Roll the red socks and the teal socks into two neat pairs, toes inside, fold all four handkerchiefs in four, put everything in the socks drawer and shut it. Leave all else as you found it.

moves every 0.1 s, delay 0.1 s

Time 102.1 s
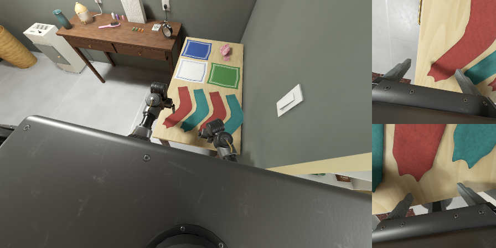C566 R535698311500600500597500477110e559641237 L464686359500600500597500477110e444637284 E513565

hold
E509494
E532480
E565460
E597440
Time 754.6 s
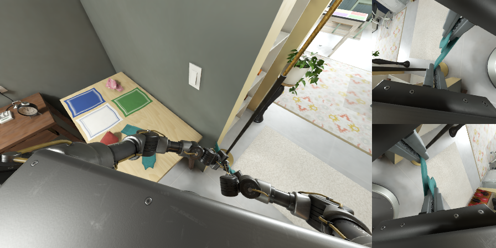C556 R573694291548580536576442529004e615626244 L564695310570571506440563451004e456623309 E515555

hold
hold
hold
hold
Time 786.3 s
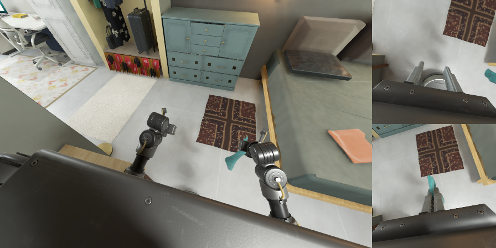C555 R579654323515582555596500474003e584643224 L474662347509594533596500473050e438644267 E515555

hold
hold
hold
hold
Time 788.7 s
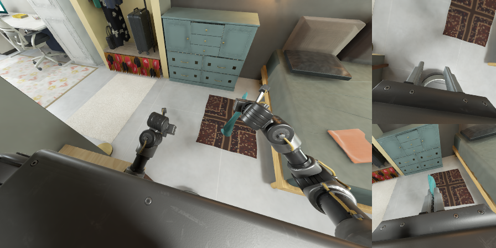C555 R570609360522550584597500474003e610616269 L474662347509594533596500473050e438644266 E515555

R500488500e499488501 L500488500e500488500
R500479500e498482501 L500479500e500481501
R500474499e495481501 L500474499e501478502
R500473499e495481501 L500473499e501478502
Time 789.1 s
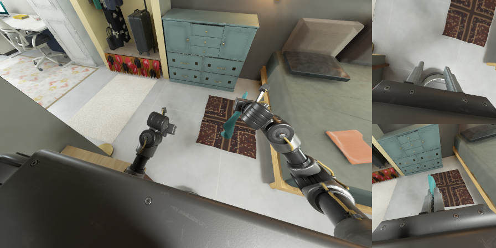C555 R570608360522550584597500474003e608617269 L474661347509594533596500473050e438644267 E515555

R500477500e499479501 L500477500e501479501
R500479500e501478501 L500480501e500479500
R501483500e505475500 L500484500e499479498
R500490500e507479500 L500490500e498484497
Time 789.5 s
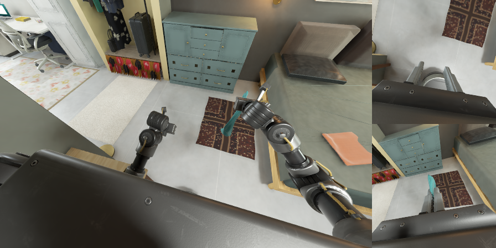C555 R570608360522550584597500474003e609617269 L474661347509594533596500473050e438644267 E515555

hold
hold
R500500500
hold
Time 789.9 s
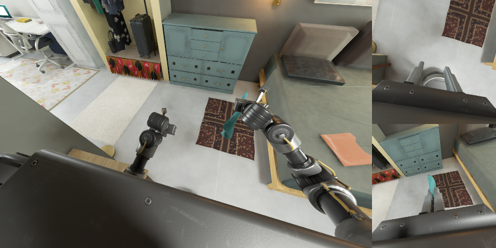C555 R570609360522550584597500474003e610616269 L474662347509594533596500473050e438644267 E515555

hold
hold
E492498
E471494
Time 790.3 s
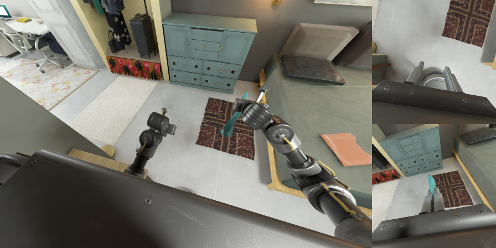C555 R570609360522550584597500475003e610616269 L474662348509594533596500473050e438644267 E515555

E448490
E440488
E453491
hold
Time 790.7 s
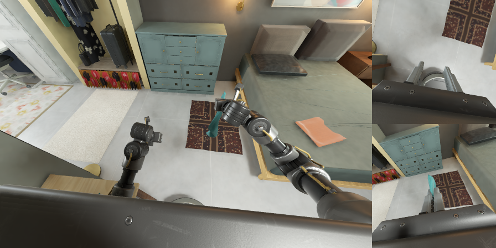C553 R540610372503550587600500497003e599617292 L449663338502594534600500495050e432645251 E502552

hold
hold
hold
hold
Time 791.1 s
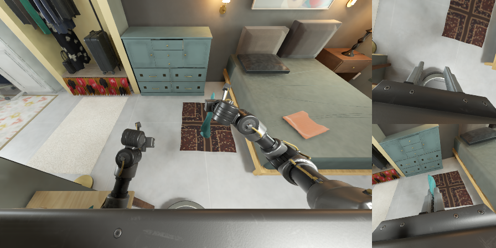C552 R534610373500550587600500500003e596617296 L445663336500594534600500499050e431645249 E500552

hold
hold
hold
B500500504
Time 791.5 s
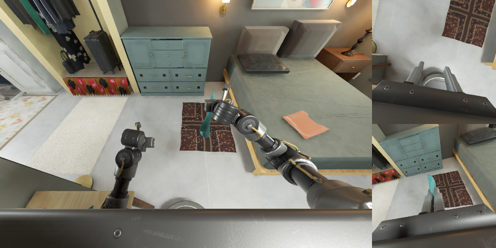C552 R534610373500550587600500500003e596617296 L445663336500594534600500499050e431645249 E500552

B500500511
B500500518
B500500525
R498500500 L498500499 B500500532
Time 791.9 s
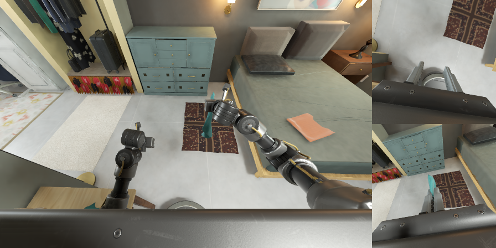C552 R534610373500550587600500500003e596617296 L445663336500594534600500499050e431645249 E500552

B500500538
B500500544
B500500550
B500500556
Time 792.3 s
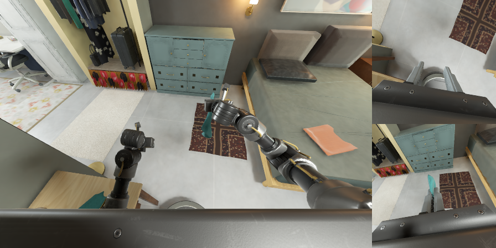C552 R534610373500550587600500500003e596617296 L444663336500594534600500499050e431645248 E500552

R499499500 B500500561
R498499500 B500500565
B500500569
B500500574
